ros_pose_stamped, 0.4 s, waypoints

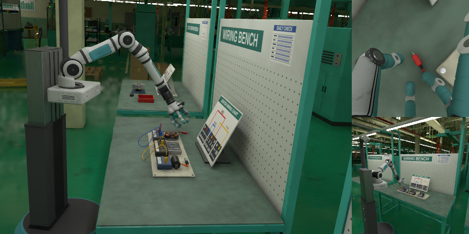R 701 258 886, 55 -12 -83, -83 2 -56, 44, tips 0 -30 147, 112 -36 130, 18 24 147, -18 25 147, -112 -37 129. Base. Camera 836 -1891 1531, -8 96 -27, 99 10 6
pose: {position: {x: 0.7011, y: 0.2577, z: 0.8864}, orientation: {x: -0.657, y: 0.693, z: -0.244, w: 0.167}}
gripper: {position: 0.0443}
thumb: {thumb_x: 0.0000, thumb_y: -0.0302, thumb_z: 0.1469}
index: {index_x: 0.1116, index_y: -0.0360, index_z: 0.1304}
middle: {middle_x: 0.0175, middle_y: 0.0240, middle_z: 0.1468}
ring: {ring_x: -0.0180, ring_y: 0.0245, ring_z: 0.1467}
little: {little_x: -0.1124, little_y: -0.0368, little_z: 0.1294}
base: {forward: 0.0000, left: 0.0000, turn_left: 0.000}

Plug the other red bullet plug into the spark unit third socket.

pose: {position: {x: 0.7303, y: 0.2448, z: 0.8477}, orientation: {x: -0.666, y: 0.685, z: -0.240, w: 0.171}}
gripper: {position: 0.0445}
thumb: {thumb_x: 0.0000, thumb_y: -0.0303, thumb_z: 0.1469}
index: {index_x: 0.1134, index_y: -0.0366, index_z: 0.1285}
middle: {middle_x: 0.0176, middle_y: 0.0242, middle_z: 0.1469}
ring: {ring_x: -0.0183, ring_y: 0.0246, ring_z: 0.1468}
little: {little_x: -0.1130, little_y: -0.0370, little_z: 0.1295}
base: {forward: 0.0000, left: -0.0001, turn_left: 0.000}
